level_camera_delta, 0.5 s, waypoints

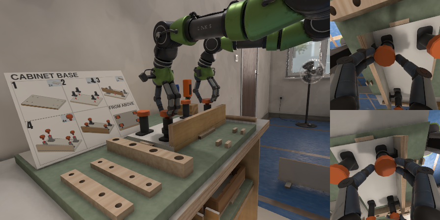R 183 114 826, 10 99 -10, 72 -14 -68, 45, tips 0 -32 146, 12 31 147, -12 30 147. L -1 114 601, 7 99 -12, -53 14 84, 45, tips 0 31 146, 12 -30 147, -12 -31 147. Base. Camera 1077, -1 18 98, 100 6 0

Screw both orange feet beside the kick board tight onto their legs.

R502501500500570499482t500517495i500487497m500486496 L502501500500570500482t500482495i500513497m500513497 B500500500
